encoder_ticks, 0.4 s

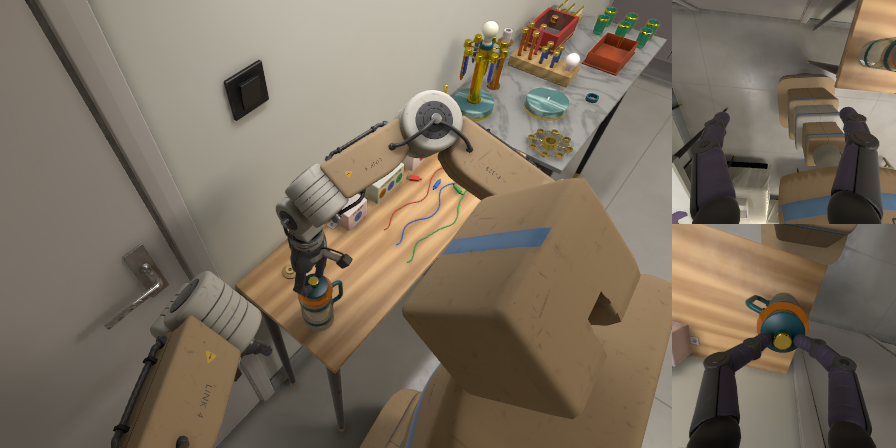R joints 123 -1 -116 83 -68 33 78, 418 -80 178, 1 0 -100, -9 100 0, 26, tips 0 -23 146, 0 19 146. L joints 143 19 -117 104 -70 44 -99, 366 184 277, 0 0 -100, 0 -100 0, 126, tips 0 75 146, 0 -74 147. Torso joints 429. Base. Camera 80 269 985, 37 -49 -79, -83 -56 -5
3448,2040,731,2989,1276,2421,2934,26,0,-23,146,0,19,146,3674,2263,717,3232,1246,2545,925,126,0,75,146,0,-74,147,429,0,0,2048

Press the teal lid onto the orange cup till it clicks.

3517,2051,764,3008,1239,2478,2936,35,0,-26,146,0,25,146,3674,2264,717,3233,1246,2544,926,126,0,75,146,0,-74,147,430,0,0,2048
